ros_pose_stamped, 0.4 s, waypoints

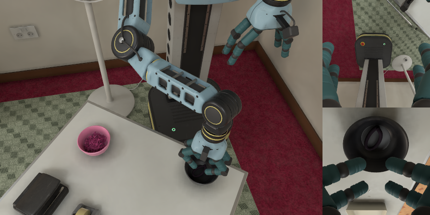R 591 -169 72, 16 -12 -98, 61 80 0, 21, tips 19 -19 109, 19 19 109, -19 19 109, -19 -19 109. L 443 -29 339, 0 0 -100, 0 -100 0, 112, tips 19 66 131, 19 -66 131, -19 -66 131, -19 66 131. Camera 881 -346 767, -59 12 -80, 19 98 1
right_pose: {position: {x: 0.5907, y: -0.1687, z: 0.0721}, orientation: {x: 0.318, y: 0.942, z: -0.033, w: 0.098}}
right_gripper: {position: 0.0214}
right_thumb: {thumb_x: 0.0186, thumb_y: -0.0191, thumb_z: 0.1087}
right_index: {index_x: 0.0186, index_y: 0.0185, index_z: 0.1088}
right_middle: {middle_x: -0.0186, middle_y: 0.0192, middle_z: 0.1089}
right_ring: {ring_x: -0.0186, ring_y: -0.0186, ring_z: 0.1090}
left_pose: {position: {x: 0.4432, y: -0.0286, z: 0.3388}, orientation: {x: -1.000, y: -0.001, z: 0.001, w: 0.001}}
left_gripper: {position: 0.1117}
left_thumb: {thumb_x: 0.0186, thumb_y: 0.0661, thumb_z: 0.1310}
left_index: {index_x: 0.0186, index_y: -0.0661, index_z: 0.1310}
left_middle: {middle_x: -0.0186, middle_y: -0.0661, middle_z: 0.1310}
left_ring: {ring_x: -0.0186, ring_y: 0.0661, ring_z: 0.1310}

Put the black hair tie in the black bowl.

right_pose: {position: {x: 0.5899, y: -0.1689, z: 0.0828}, orientation: {x: 0.319, y: 0.943, z: -0.032, w: 0.092}}
right_gripper: {position: 0.0250}
right_thumb: {thumb_x: 0.0186, thumb_y: -0.0236, thumb_z: 0.1107}
right_index: {index_x: 0.0186, index_y: 0.0236, index_z: 0.1108}
right_middle: {middle_x: -0.0186, middle_y: 0.0238, middle_z: 0.1109}
right_ring: {ring_x: -0.0186, ring_y: -0.0235, ring_z: 0.1110}
left_pose: {position: {x: 0.4432, y: -0.0288, z: 0.3388}, orientation: {x: -1.000, y: -0.001, z: 0.001, w: 0.001}}
